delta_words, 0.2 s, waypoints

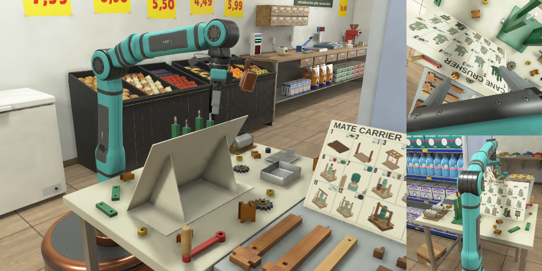R 38 264 1102, -9 100 -2, 1 3 100, 110. Base. Camera 1401, 0 31 95, 100 0 0

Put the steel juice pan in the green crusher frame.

R right 110 down 20 away 70 ccw 13 tipleft 2 B500500500
